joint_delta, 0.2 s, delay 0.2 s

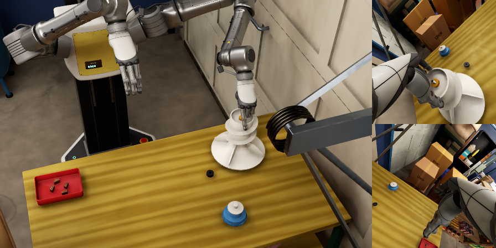R joints 118 39 -58 67 -101 102 -127, 614 12 527, 0 0 -100, 100 0 0, 104, tips 9 -10 133, 25 112 135, 7 113 135, -11 113 131. L joints 101 101 -110 125 72 -41 44, 583 432 200, 1 2 -100, -99 17 -1, 60, tips 10 0 135, 16 -104 137, 7 -48 68, -11 -47 60. Torso joints 631. Base. Camera 1824 -237 1544, -67 24 -70, 33 95 1

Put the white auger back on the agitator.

L500500500500501499500501t500501500i500498500m500500500r500501500 B500500500
